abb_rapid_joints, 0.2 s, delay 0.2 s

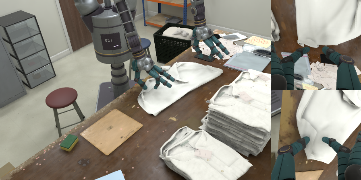R joints -42 76 -14 99 37 5 -64, 565 274 806, 13 22 -97, 40 88 25, 52, tips 0 -41 232, 37 164 207, 0 39 235, -37 164 207. L joints 55 33 -13 120 -42 -7 17, 321 716 868, 20 17 -97, -74 -62 -26, 52, tips 0 42 232, 37 -164 206, 0 -39 234, -37 -164 207. Torso joints 228. Camera 1999 246 1851, -80 -4 -60, 2 99 -10
T_ROB_R: MoveAbsJ [-42.4,75.7,-13.8,99.0,36.7,5.4,-64.4], vmax, fine, tool0;
T_ROB_R: g_MoveTo 52.1;
T_ROB_R: Set_thumb [0.0,-41.4,232.3];
T_ROB_R: Set_index [36.8,164.3,206.6];
T_ROB_R: Set_middle [0.0,39.0,234.7];
T_ROB_R: Set_ring [-36.8,163.9,207.0];
T_ROB_L: MoveAbsJ [54.8,33.5,-12.9,120.5,-41.6,-7.2,16.6], vmax, fine, tool0;
T_ROB_L: g_MoveTo 52.5;
T_ROB_L: Set_thumb [0.0,42.1,232.4];
T_ROB_L: Set_index [36.8,-164.4,206.4];
T_ROB_L: Set_middle [0.0,-38.7,234.4];
T_ROB_L: Set_ring [-36.8,-164.2,206.7];
Set_torso [227.8];

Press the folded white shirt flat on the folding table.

T_ROB_R: MoveAbsJ [-43.7,76.1,-13.8,98.7,37.1,5.5,-63.5], vmax, fine, tool0;
T_ROB_R: g_MoveTo 52.0;
T_ROB_R: Set_thumb [0.0,-41.9,231.8];
T_ROB_R: Set_index [36.9,163.9,206.4];
T_ROB_R: Set_middle [0.0,39.5,234.8];
T_ROB_R: Set_ring [-36.9,164.3,206.8];
T_ROB_L: g_MoveTo 52.2;
T_ROB_L: Set_thumb [0.0,41.7,232.3];
T_ROB_L: Set_index [36.9,-164.6,206.7];
T_ROB_L: Set_ring [-36.9,-163.6,206.8];
